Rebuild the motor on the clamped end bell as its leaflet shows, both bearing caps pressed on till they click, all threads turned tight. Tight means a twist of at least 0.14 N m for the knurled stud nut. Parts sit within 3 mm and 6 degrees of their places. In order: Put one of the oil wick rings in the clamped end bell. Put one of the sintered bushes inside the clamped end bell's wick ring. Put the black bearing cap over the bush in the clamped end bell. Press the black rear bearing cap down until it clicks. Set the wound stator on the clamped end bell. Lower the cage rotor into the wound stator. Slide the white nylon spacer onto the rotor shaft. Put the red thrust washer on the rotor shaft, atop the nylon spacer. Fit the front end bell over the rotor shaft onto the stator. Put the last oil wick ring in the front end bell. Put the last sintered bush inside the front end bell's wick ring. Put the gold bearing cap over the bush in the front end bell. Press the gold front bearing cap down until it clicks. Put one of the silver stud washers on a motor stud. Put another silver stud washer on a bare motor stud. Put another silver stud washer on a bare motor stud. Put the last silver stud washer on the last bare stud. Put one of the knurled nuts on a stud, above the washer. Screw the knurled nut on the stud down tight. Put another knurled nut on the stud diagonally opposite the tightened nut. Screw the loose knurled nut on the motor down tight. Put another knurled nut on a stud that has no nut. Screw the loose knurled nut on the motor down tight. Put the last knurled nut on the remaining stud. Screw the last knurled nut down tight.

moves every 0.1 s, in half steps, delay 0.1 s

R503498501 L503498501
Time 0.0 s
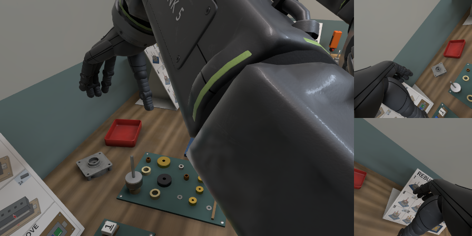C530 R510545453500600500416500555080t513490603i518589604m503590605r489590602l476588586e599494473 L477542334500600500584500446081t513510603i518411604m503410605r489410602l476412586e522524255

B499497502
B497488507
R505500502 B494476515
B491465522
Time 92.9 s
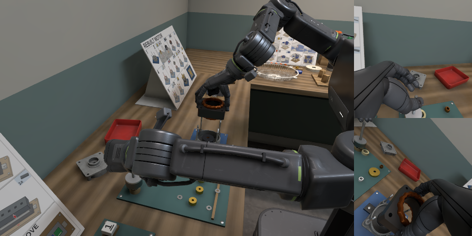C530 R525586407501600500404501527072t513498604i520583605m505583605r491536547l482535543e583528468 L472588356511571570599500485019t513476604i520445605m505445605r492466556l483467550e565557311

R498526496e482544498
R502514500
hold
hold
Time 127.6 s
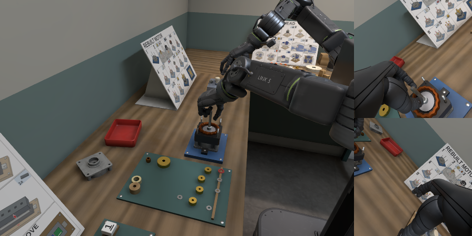C530 R555578466500600500401500510080t513489603i520588605m506590605r492534556l482533550e624523524 L525591406510598518587500450010t512476604i513445605m505463562r492467556l482467550e565539315

hold
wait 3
Lt500501500i499499500
Lt500508502i499490502
Lt500520502i499478501
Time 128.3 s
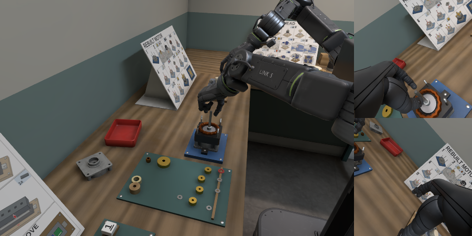C530 R555578466500600500401500510080t513489603i520588605m506590605r492534556l482533550e624523524 L525588406510598518587500450010t512476604i513444605m505463562r492467556l482467550e566537315

Lt501528500i500471499
Lt501527497i501476496
hold
Lt500509498
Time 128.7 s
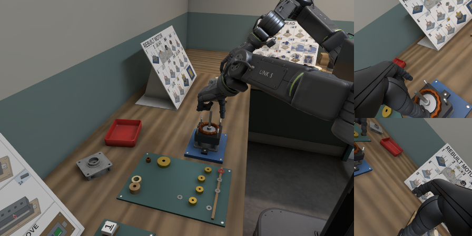C530 R555578466500600500401500510080t513489603i520588605m506590605r492534556l482533550e624523524 L525588406510598518587500450049t513502605i512416605m505463563r492467556l482467550e566537315

hold
hold
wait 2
L502488498498514502500t500495501i500505499
L502478498498528504500t500491500i500511492
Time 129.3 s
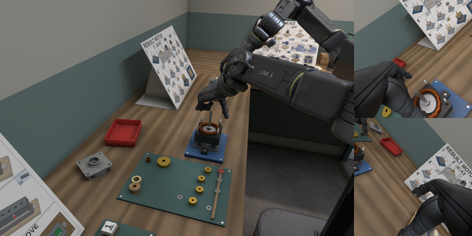C530 R555578466500600500401500510080t513489603i520588605m506590605r492534556l482533550e624523524 L525588406510598518587500450059t513510603i513414605m505463563r492467556l482467550e566537315

L503464490497540506500t500488496i500512491
L506460479497544508500t500487489i500511487e518500478
L511472453497544508500t500488487i500510492
L515492429497544508500t500490490i501510495
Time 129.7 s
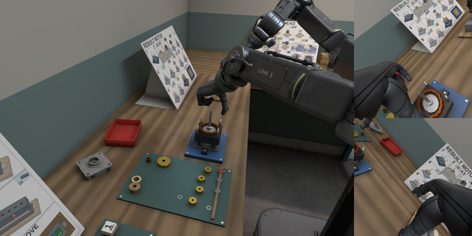C530 R555578466500600500401500510080t513489603i520588605m506590605r492534556l482533550e624523524 L525584405511598514576501435039t513497600i513428596m505463563r492467556l482467550e567538313

L517516415495544508500t501489495i501510499
L515534409495544508500t501490498i501505500
L515546411495546508500t500495499i500504500
L517552415495546508500
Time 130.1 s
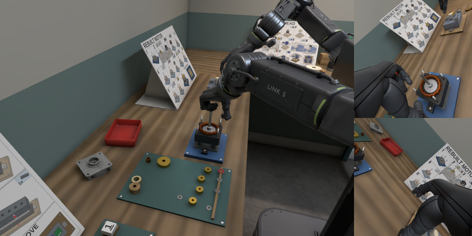C530 R555578466500600500401500510080t513489603i520588605m506590605r492534556l482533550e624524524 L527584392509599510557503418020t514484591i514440592m505463563r492467556l482467550e574544304

L516562423495546508500i500501500
L515570431495544508500t500499500
L512582445495544508500
L510588461495544508500t501500500i500502499
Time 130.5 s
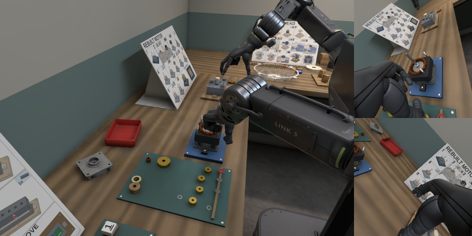C530 R555578466500600500401500510080t513489603i520588605m506590605r492534556l482533550e624524524 L529594379506600506534503406017t513482590i514441592m505463563r492467556l482467550e581551297

L506582477495544508500t501498500i501504499m500500498r500500498l501500498e487512509
L505570488495546508500i500499500m499500500r499500500l501500500
L504552496495546508500i500499500
L504540498495542508500m500500501r500500501l500500501
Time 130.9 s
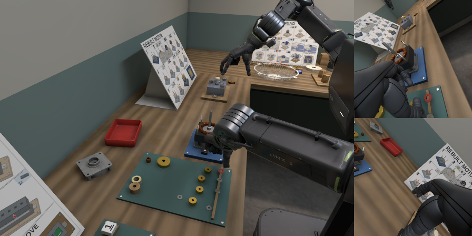C530 R555578466500600500401500510080t513489603i520588605m506590605r492534556l482533550e624524524 L530608374503600502510502400015t514480590i515444591m505463561r492467555l482467549e580555297

L504522500497530506500i500499500
L502510500
hold
hold
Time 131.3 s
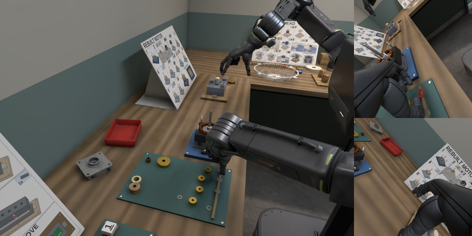C530 R555578466500600500401500510080t513489603i520588605m506590605r492534556l482533550e624524524 L530613373501600500490500400015t514479590i514441591m505463562r492467556l482467550e577555300

hold
L506510501
L508518501
L510524499
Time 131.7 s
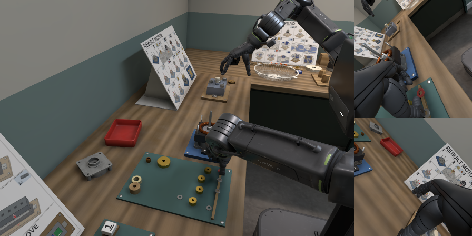C530 R555578466500600500401500510080t513489603i520588605m506590605r492534556l482533550e624524524 L531615373500600500490500401015t514479590i514441591m505463562r492467556l482467550e577556300

L508522499
L506518501
L504514500
L504510500
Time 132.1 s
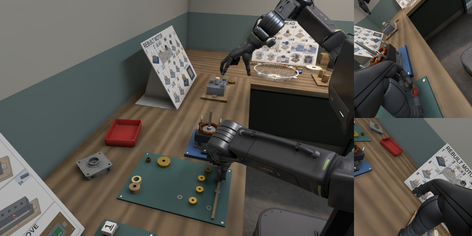C530 R555578466500600500401500510080t513489603i520588605m506590605r492534556l482533550e624524524 L531618373500600500490500401015t514479590i514441591m505463562r492467556l482467550e577556300

hold
hold
L502500500t500498501i500502501
Lt500495501i500504501
Lt500496500
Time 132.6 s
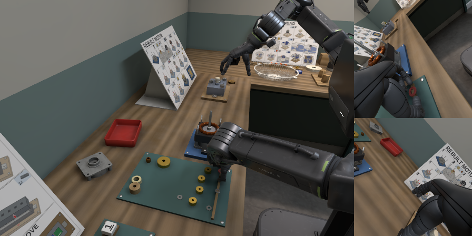C530 R555578466500600500401500510080t513489603i520588605m506590605r492534556l482533550e624524524 L532619373500600500490500401014t514479591i514442591m505463562r492467556l482467550e577557300

Lt500497500i500505501
Li500505500
Lt500499500
Lt500498500i501505500
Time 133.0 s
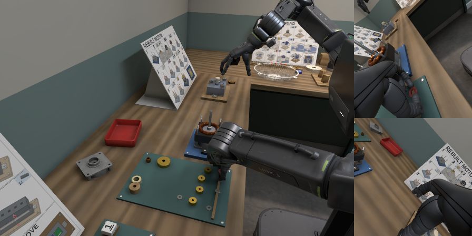C530 R555578466500600500401500510080t513489603i520588605m506590605r492534556l482533550e624524524 L532619373500600500490500401007t515475591i515447591m505463562r492467556l482467550e577557300

Lt500497500i501505501
Lt500499500i500502501
Lt500499498i500501499
Lt500497497i500503497m500500498r500500498l500500498
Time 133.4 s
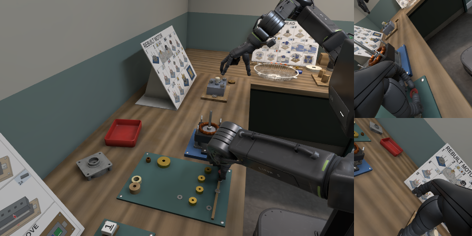C530 R555578466500600500401500510080t513489603i520588605m506590605r492534556l482533550e624524524 L532619373500600500490500401005t515475591i515450592m505463562r492467556l482467550e577557300

L502498500m500500497
L502492500t500495498i501505498r500500497
L502484500t500495499m500500497l501500498
L502482500t500496499i501504499m500500497r500500498
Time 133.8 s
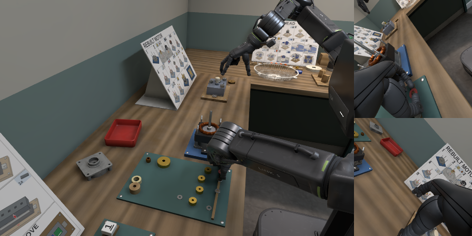C530 R555578466500600500401500510080t513489603i520588605m506590605r492534556l482533550e624524524 L531618373500600500490500401005t515474590i515450591m505463560r492467553l482467548e577557300

L502484502t500497499r500500498l501500498
Lm500500498r500499498l500499499
Ll500499499
L502498500
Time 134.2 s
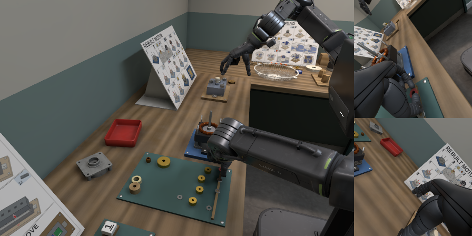C530 R555578466500600500401500510080t513489603i520588605m506590605r492534556l482533550e624524524 L531616373500600500490500401005t515474590i516450592m505463557r492466551l482467546e577556299

hold
hold
hold
L502496500
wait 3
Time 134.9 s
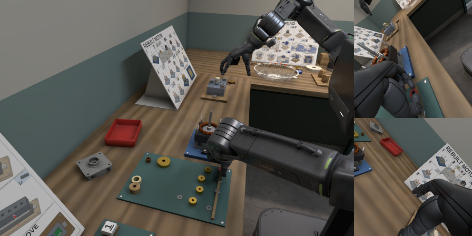C530 R555578466500600500401500510080t513489603i520588605m506590605r492534556l482533550e624524524 L531616373500600500490500401005t515474590i516450592m505463556r492466551l482466546e577556299

hold
L504506504
L503514508
L503516508
L501512506t500498499i500503498
L502506502t500499500i500501500
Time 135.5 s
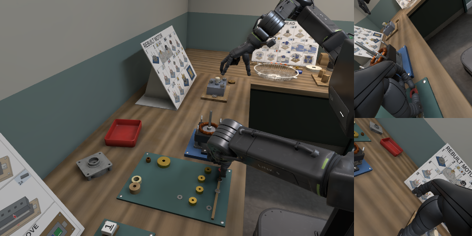C530 R555578466500600500401500510080t513489603i520588605m506590605r492534556l482533550e624524524 L532618374500600500490500401005t515474590i516450592m505463556r492466551l482466546e577557300

Lt500501500i500499500
Lt500501500i500498500
Lt500503500i500497500
Lt499505501i499494500m500500502r500500501l500500501
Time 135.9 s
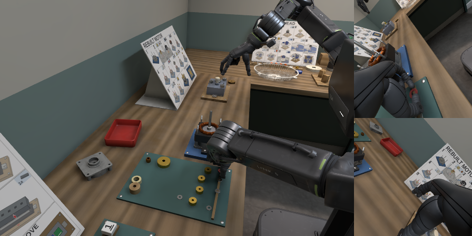C530 R555578466500600500401500510080t513489603i520588605m506590605r492534556l482533550e624524524 L532619374500600500490500401006t515475590i515449592m505463556r492466551l482466546e576557300

Lt499505500i499493500m500500504r500500502l500501502
Lt500503500i499494500m500500505r500500504l500501503
Li499495500
Lm500500502
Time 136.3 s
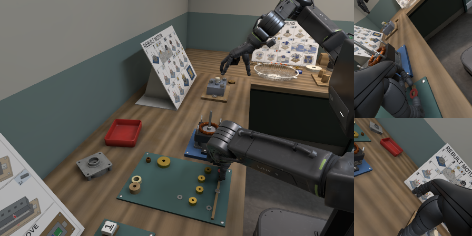C530 R555578466500600500401500510080t513489603i520588605m506590605r492534556l482533550e624524524 L532619374500600500490500401015t514480591i514442592m505463560r492466553l482467548e576557300

Li500499500m500500501r500500501l500500501
L500490500i500501500l500500501
L498482498m500500501
L496472496
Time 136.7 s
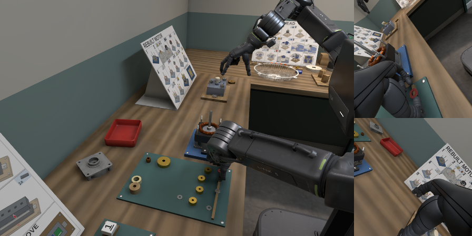C530 R555578466500600500401500510080t513489603i520588605m506590605r492534556l482533550e624524524 L531618374500600500490500401016t514480591i514440592m505463562r492466555l482467549e576557300

L494468495e500484502
L496474496e498488502
hold
hold
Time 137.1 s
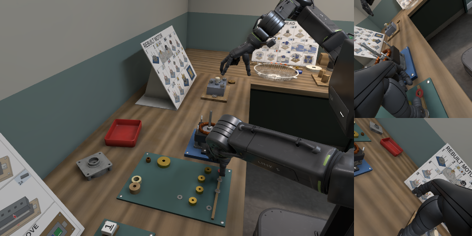C530 R555578466500600500401500510080t513489603i520588605m506590605r492534556l482533550e624523524 L530614373500600500490500401016t514480591i514441592m505463562r492466555l482467550e577555300

hold
hold
L504508500
L506518501
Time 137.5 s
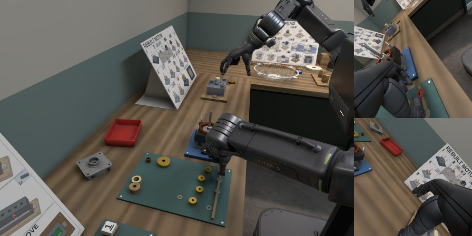C530 R555578466500600500401500510080t513489603i520588605m506590605r492534556l482533550e624523524 L530614373500600500490500401016t514480591i514441592m505463562r492466555l482467550e577555300

L508522501
L508522501
L506518501
L504514500
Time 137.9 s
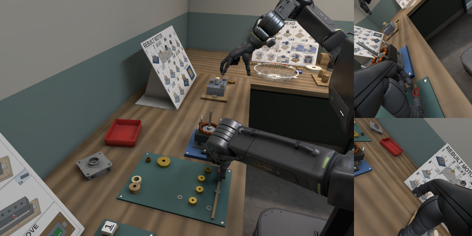C530 R555578466500600500401500510080t513489603i520588605m506590605r492534556l482533550e624523524 L531617373500600500490500401016t514480591i514441592m505463562r492466555l482467550e577556300

L502508500
L502504500
L502502500
Lt500497500i500503500
Lt500495500i500505500
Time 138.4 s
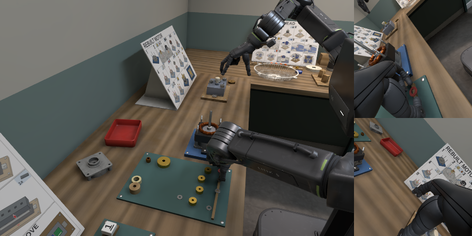C530 R555578466500600500401500510080t513489603i520588605m506590605r492534556l482533550e624523524 L531619373500600500490500401015t514480591i514441591m505463562r492466555l482467550e577556300

hold
Li500504501
Lt500498500i500504501
Li500504501
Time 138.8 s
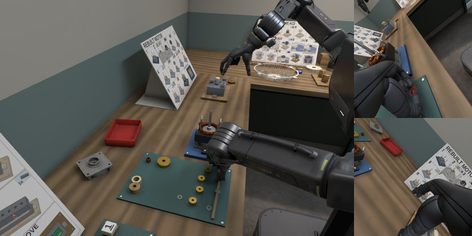C530 R555578466500600500401500510080t513489603i520588605m506590605r492534556l482533550e624523524 L531619373500600500490500401008t514475591i515447591m505463562r492466555l482467550e577556300

Lt500498500i501505500
Lt500497500i501505500
Lt500501500i500501500
Lt500498498i500503498m500500499
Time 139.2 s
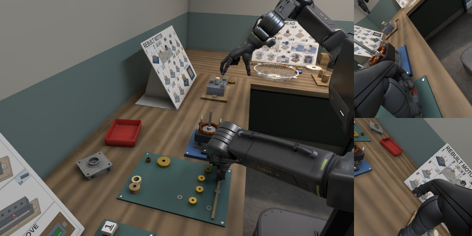C530 R555578466500600500401500510080t513489603i520588605m506590605r492534556l482533550e624523524 L531619373500600500490500401005t514474591i515450592m505463562r492466555l482467550e577556300

Lt501495497i501505497m500500497r499500498l500500498
Lt501494497i501506497l501500498
Lm500500497r500500497
L502496500t501493497i501507497m500500497l501499498
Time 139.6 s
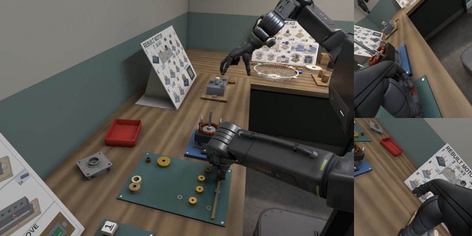C530 R555578466500600500401500510080t513489603i520588605m506590605r492534556l482533550e624523524 L531619373500600500490500401006t515475590i515450591m505463560r491466553l482467548e577556300

L502492500r500500498
L502486500m500500497r500500498l500500498
L502482500
L502484500m500500497r500500498l500500498
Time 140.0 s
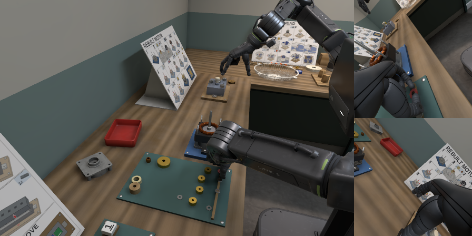C530 R555578466500600500401500510080t513489603i520588605m506590605r492534556l482533550e624523524 L531618373500600500490500401006t515475590i515450592m506463557r492466551l482467546e577556300

hold
hold
Lm500499498r500499498l500499499
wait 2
L502492500
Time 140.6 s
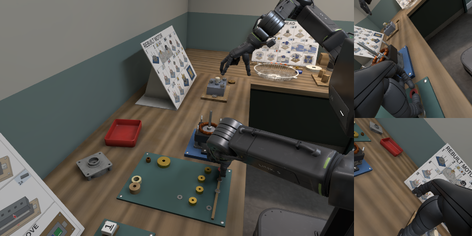C530 R555578466500600500401500510080t513489603i520588605m506590605r492534556l482533550e624523524 L531616373500600500490500401006t515475591i515450592m506462553r492465548l482466544e577556300

L502486500r499499499l500499499
L502476500
L504468502
L504456504
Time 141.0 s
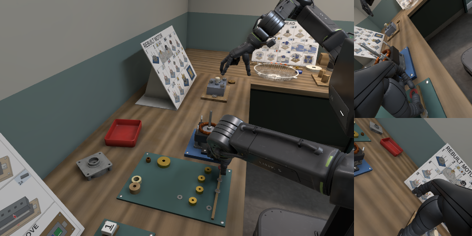C530 R555578466500600500401500510080t513489603i520588605m506590605r492534556l482533550e624523524 L531614373500600500490500401006t515475591i515450592m506462553r491465547l482465543e577556299

L501448506500498500500
L499442512500490498500
L498442516500478496500
L498444524503466494500
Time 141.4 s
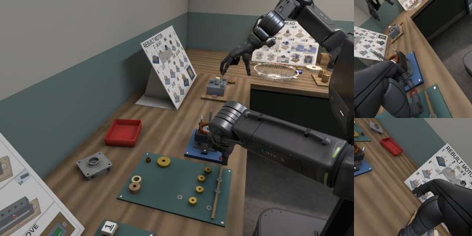C530 R555578466500600500401500510080t513489603i520588605m506590605r492534556l482533550e624523524 L531606374501600500493500400006t515475591i515450592m506462553r491465547l482465543e578554299

L497446530503458494500e500480504
L496450536505454492500e497476506
L494454542505452492500
L493460548505452492500
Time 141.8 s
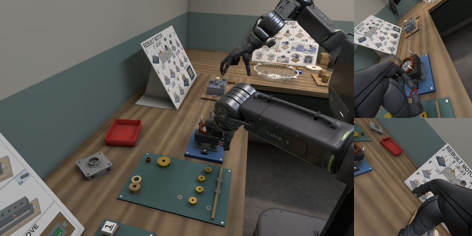C530 R555578466500600500401500510080t513489603i520588605m506590605r492534556l482533550e624524524 L530597379504600502516502401006t515475591i515450592m506462553r491465547l482465543e578551299

L491466551505452492500
L492470554505452492500
L492472554507452493500
L492474556507452493500
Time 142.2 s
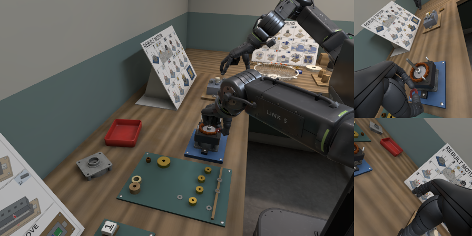C530 R555578466500600500401500510080t513489603i520588605m506590605r492534556l482533550e624524524 L528592388508600506543502410006t515475591i515450592m506462553r491465547l482465543e576547302

L492476556505452492500
L492476556505452492500
L492476556505452492500e472460541
L492480556505452492500e471458545
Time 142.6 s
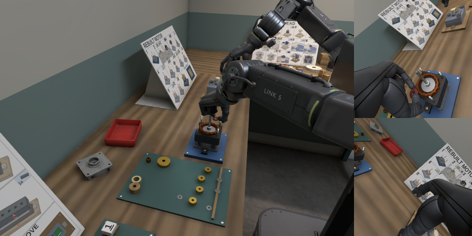C530 R555578466500600500401500510080t513489603i520588605m506590605r492534556l482533550e624524524 L527588397510599511566502425006t515475591i515450592m506462553r491465547l482465543e572543306

L493484552505452494500
L494490544505458494500
L494496536504464496500
L498502524
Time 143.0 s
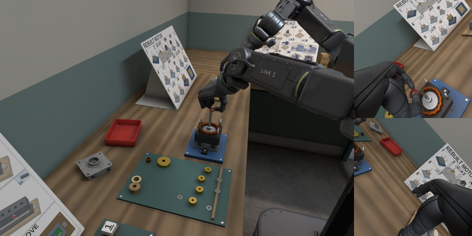C530 R555578466500600500401500510080t513489603i520588605m506590605r492534556l482533550e624523524 L525586405511598516583500444006t515475591i515450592m506462553r491465547l482465543e567536314

L501506514502488498500
L501506506
hold
hold
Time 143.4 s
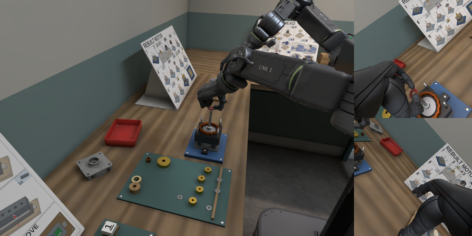C530 R555578466500600500401500510080t513489603i520588605m506590605r492534556l482533550e624523524 L525587408511598518587500450006t515475591i515450592m506462553r491465547l482465543e565535317

hold
L504502498
L504506498
L504508498
L502508500
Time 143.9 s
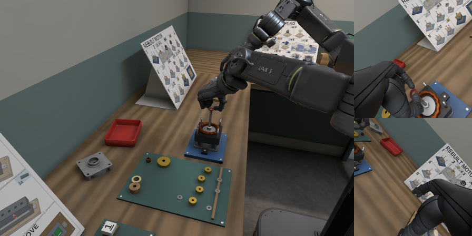C530 R555578466500600500401500510080t513489603i520588605m506590605r492534556l482533550e624523524 L525587408510598518587500450006t515475591i515450592m506462553r491465547l482465543e565535317

L502508500
L502506500
hold
hold
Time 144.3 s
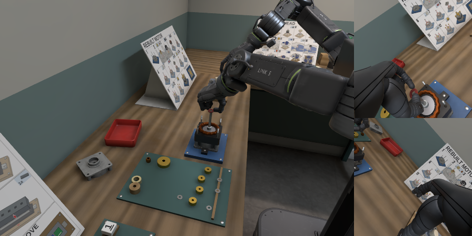C530 R555578466500600500401500510080t513489603i520588605m506590605r492534556l482533550e624523524 L525589408510598518587500450006t515475591i515450592m506462553r491465547l482465543e565536317

hold
L502506500
L502512500
L502522500
L502528498
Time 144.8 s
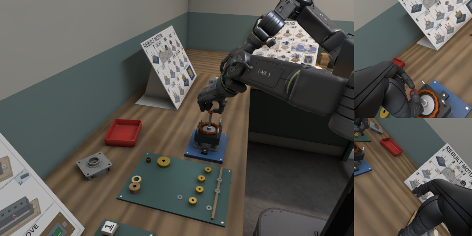C530 R555578466500600500401500510080t513489603i520588605m506590605r492534556l482533550e624523524 L525590408511598518587500450006t515475591i515450592m506462553r491465547l482465543e565536317

L502534498
L502538498
L502536500e493508505
L502532500
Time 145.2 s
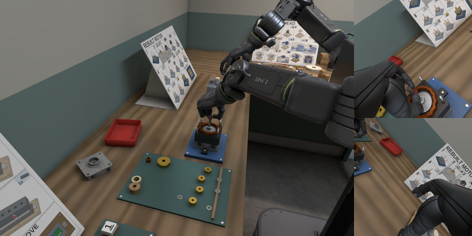C530 R555578466500600500401500510080t513489603i520588605m506590605r492534556l482533550e624523524 L525595408511598518587500450006t515475591i515450592m506462553r491465547l482465543e564539317

L502526500
L502520500
L502512500
L502506500t500495498i501505498
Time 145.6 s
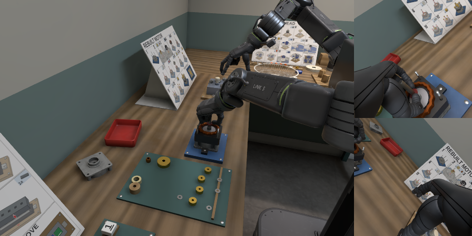C530 R555578466500600500401500510080t513489603i520588605m506590605r492534556l482533550e624524524 L525600408511598518587500450006t515475591i515450592m506462553r491465547l482465543e563540318

Lt500498499i500502499
Lt500501500i500499500
L502500498t500502500i500498500
Lt500503500i500497500
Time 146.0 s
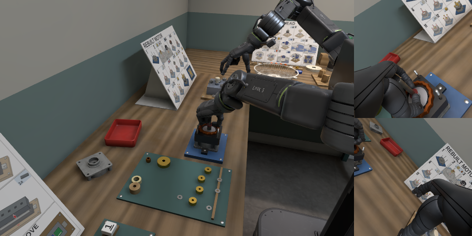C530 R555578466500600500401500510080t513489603i520588605m506590605r492534556l482533550e624524524 L525601408510598518587500450007t515475590i515450592m506462553r491465547l482465543e563540318

Lt499505500i499493500m500501503r500500501l500501502
Lt499503500m500500505r500501503
Lm500500505r501502504l501502505
Lm500500505r500501505l500501502
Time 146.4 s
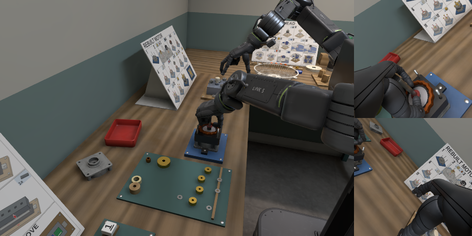C530 R555578466500600500401500510080t513489603i520588605m506590605r492534556l482533550e624524524 L525601407510598518587500450014t514480590i514443592m506463556r491465549l481466545e563540317

Lt500499500m500500504
Lm500501504r500500503l501501502
hold
Lr500500502
